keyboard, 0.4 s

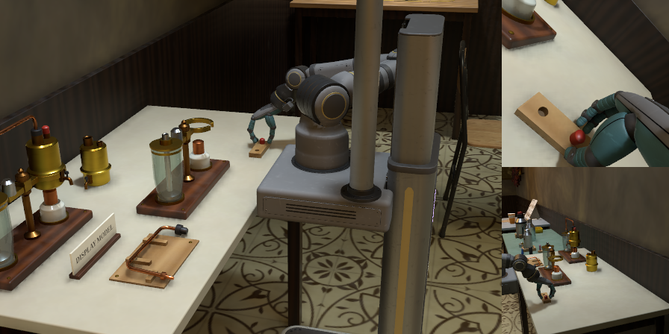R 15 707 1814, -1 100 -5, -94 1 33, 29, tips 13 18 104, 20 60 105, 5 59 106. Base. Camera 733, -1 40 92, 100 3 0

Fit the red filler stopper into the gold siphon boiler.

> x10 thumb 0 4 0 index 0 -6 0 middle 0 2 0
